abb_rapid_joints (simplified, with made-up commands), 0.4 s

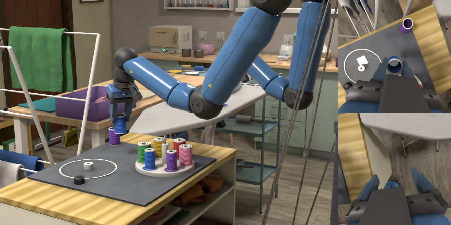R joints 17 2 123 6 -105 -14, 474 -312 143, 35 -1 -94, -1 -100 0, 94. L joints -7 26 90 9 -97 -25, 634 111 148, 29 -20 -94, -57 -82 0, 40. Torso joints 782. Base. Camera -383 1543 604, 48 -84 -24, -87 -50 -1
T_ROB_R: MoveAbsJ [16.8,1.7,122.6,5.6,-104.8,-13.9], v10, fine, tool0;
T_ROB_R: g_MoveTo 94.0;
T_ROB_L: MoveAbsJ [-7.1,25.8,89.5,9.2,-97.0,-25.4], v10, fine, tool0;
T_ROB_L: g_MoveTo 40.5;
Set_torso [781.6];
Set_base [0.0,0.0,0.0];

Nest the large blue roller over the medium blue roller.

T_ROB_R: MoveAbsJ [16.8,1.7,122.7,5.6,-104.8,-13.8], v10, fine, tool0;
T_ROB_L: MoveAbsJ [-3.9,12.2,111.7,7.8,-104.9,-19.0], v300, fine, tool0;
T_ROB_L: g_MoveTo 37.7;
Set_base [-0.1,-0.1,0.0];
